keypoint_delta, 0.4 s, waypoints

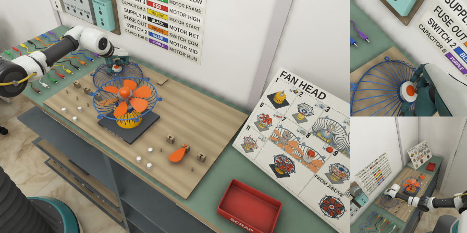R -234 680 917, 0 100 0, 44 0 90, 30, tips 16 16 107, 16 78 107, 6 43 70, -10 40 62, -22 40 56. Base. Camera 731, 1 72 69, 100 -1 0

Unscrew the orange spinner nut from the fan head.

R503476496497500496501500504t500500500i500499500m500500502r500500502l501500501 B500500500
